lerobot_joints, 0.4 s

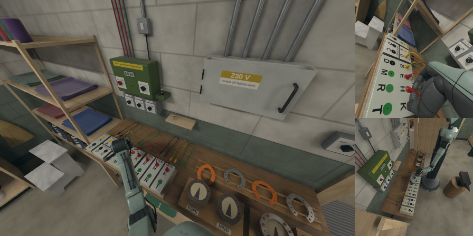R joints 34 24 100 -5 -84 -6, 606 -361 137, -5 -14 -99, 85 -52 3, 0, tips 22 41 129, 25 67 131, 8 52 84, -14 49 75. Torso joints 646. Base. Head -62 38. Camera 70 -77 839, 37 -70 -62, -88 -47 0
{"j1.pos": 33.5, "j2.pos": 24.2, "j3.pos": 99.6, "j4.pos": -5.5, "j5.pos": -84.3, "j6.pos": -6.2, "grip.pos": 0, "thumb_x.pos": 22.5, "thumb_y.pos": 41.2, "thumb_z.pos": 128.9, "index_x.pos": 24.9, "index_y.pos": 67.0, "index_z.pos": 131.4, "middle_x.pos": 8.4, "middle_y.pos": 52.4, "middle_z.pos": 84.2, "ring_x.pos": -13.8, "ring_y.pos": 48.9, "ring_z.pos": 75.0, "t1.pos": 645.7, "forward.pos": 0.0, "left.pos": 0.0, "turn_left.pos": 0.0, "pan.pos": -62.0, "tilt.pos": 38.0}

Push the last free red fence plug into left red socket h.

{"j1.pos": 26.9, "j2.pos": 24.5, "j3.pos": 101.0, "j4.pos": -22.5, "j5.pos": -78.3, "j6.pos": -18.5, "grip.pos": 0, "thumb_x.pos": 23.5, "thumb_y.pos": 52.3, "thumb_z.pos": 123.8, "index_x.pos": 26.9, "index_y.pos": 55.5, "index_z.pos": 124.9, "middle_x.pos": 8.4, "middle_y.pos": 52.4, "middle_z.pos": 82.9, "ring_x.pos": -13.7, "ring_y.pos": 49.9, "ring_z.pos": 73.7, "t1.pos": 645.7, "forward.pos": 0.1, "left.pos": 0.0, "turn_left.pos": 0.0, "pan.pos": -62.0, "tilt.pos": 38.0}
